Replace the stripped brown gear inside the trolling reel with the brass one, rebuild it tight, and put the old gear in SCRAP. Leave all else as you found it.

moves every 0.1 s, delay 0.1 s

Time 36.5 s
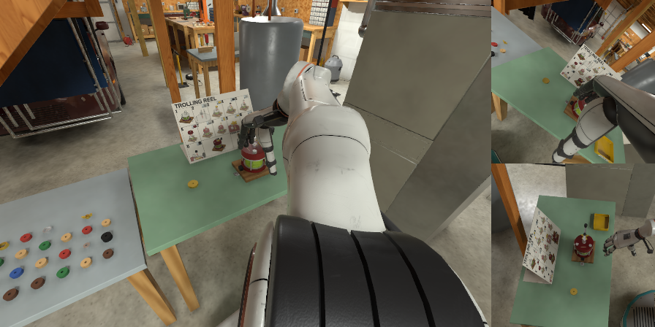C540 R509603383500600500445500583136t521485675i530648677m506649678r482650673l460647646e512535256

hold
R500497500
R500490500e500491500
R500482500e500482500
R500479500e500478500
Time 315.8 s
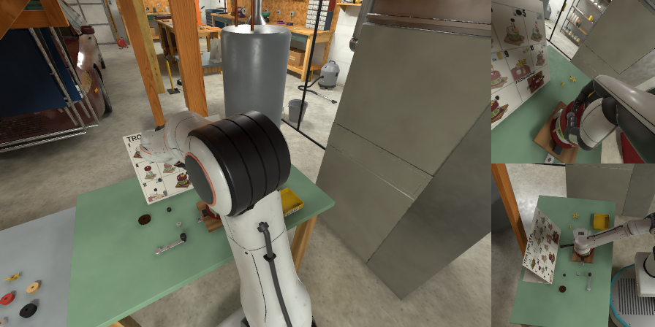C540 R464646395503600504586496550001t524549655i526581657m509561593r486558583l470558575e497539295

R499500499498553501500
R500500499498555502500m500502498r500502499
R499500499499557503500
R500501499500557503500
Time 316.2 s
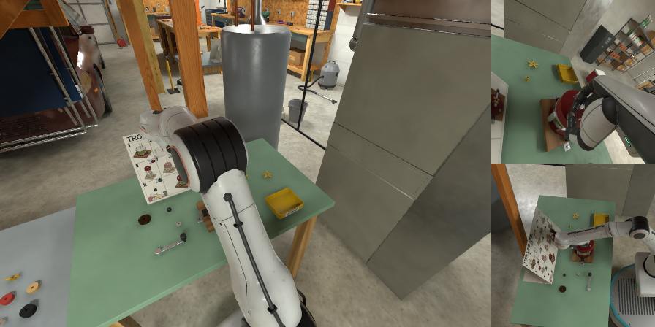C540 R464646394503600501596497471002t524549655i526581657m509564589r486560580l469559573e486550313

R499500500501556503500t501509496r499502499l500500499
R499500500500556502500
R499500501499554502500
R500500501498551502500
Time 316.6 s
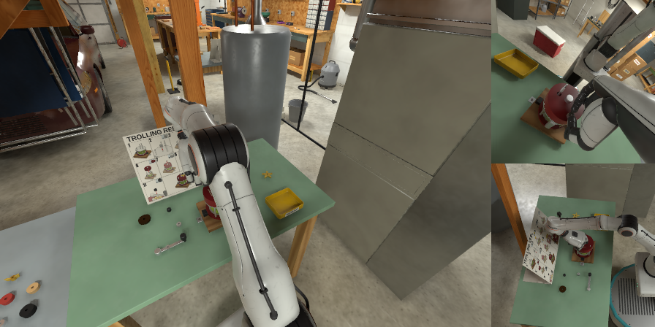C540 R463647394502600501541500409002t524549655i526581657m509564589r485561579l469559572e487560328

R500500501498544502500
R500500501498537502500
R500500500498523502500
R500500499499509502500
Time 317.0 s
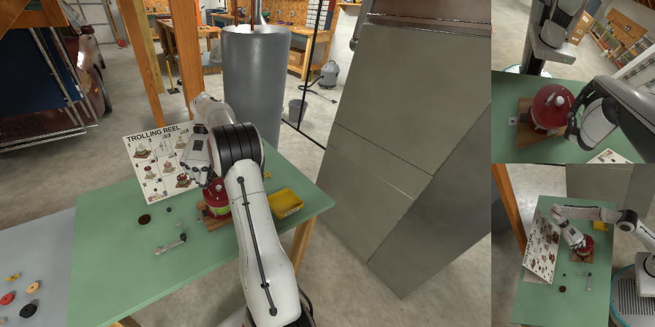C540 R463647395502600497480498402002t524549655i526581657m509564589r485561579l469559572e494562333

R500500499
hold
Rt502507497i501494497
R500499499t501503499i500497499
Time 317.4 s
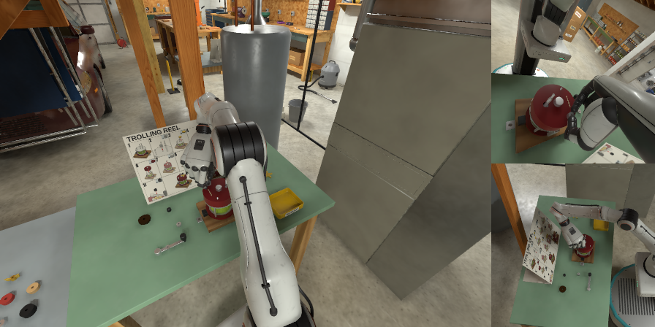C540 R463647395501600497476497403002t524549655i526581657m509564589r485561579l469559572e496562333

R500499499501499500500t500499500i500501500
R500498499501488500500
R501498498501474500500t499498500i500502500
R501498497502463500500t499496500i499505500m500499503r500499502l500499502
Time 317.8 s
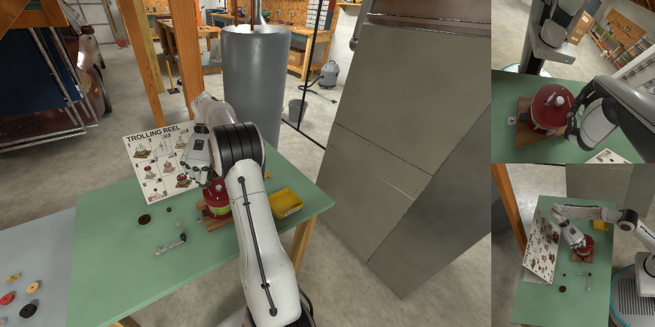C540 R463646394500600498489498401003t524549655i526582657m509564589r485561579l469559572e495562333

R501498497502455500500t500498500m500499508r500500505
R501498498502450499500m500499508r500499506l501497507
R501499498501445498500m500500509r501495507l501499505
R501498498499444497500m500500503r500497508l502497505
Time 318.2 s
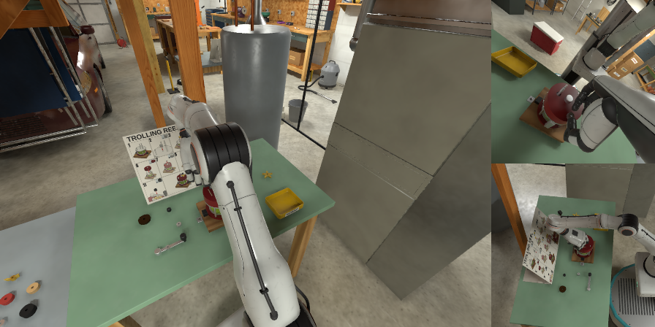C540 R464646394499600501556502417007t524546655i525587657m509563597r486560585l469556577e488560328

R502498499499443496500m500500503l502498504
R502498500500444496500m500500503r500500503l501499504
R502498500500443497500r500500502
R502498501501445497500m500500503r500500502l500501502
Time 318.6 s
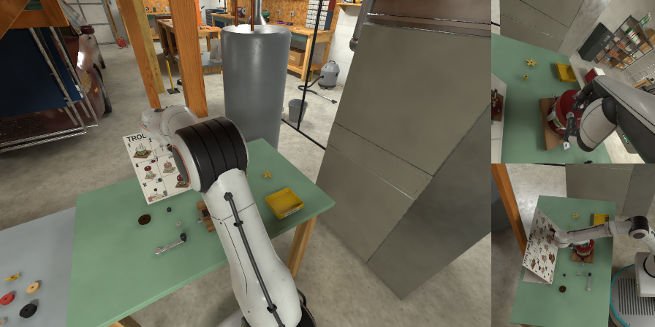C540 R464646394502600500599498490007t524546655i525587657m509563602r486557592l470555582e486551314

R502499500501447498500l500501502
R501498499501451500500m500499502
R502498500501452500500
R502498500502454501500
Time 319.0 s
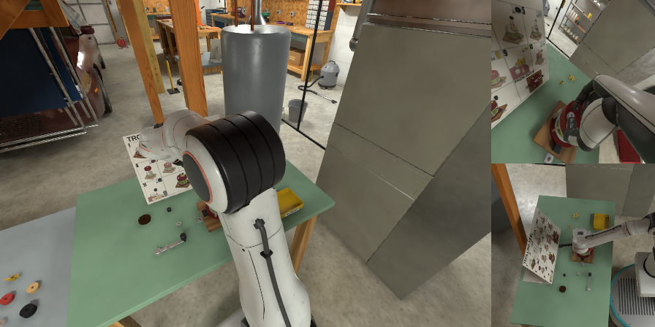C540 R464646395503600502577496563007t524546655i525587657m509562605r486557594l470556585e496539296

R502499500502454501500
R501499500501455501500
R501499500501462501500
R501499500501467502500t500501500i500498500
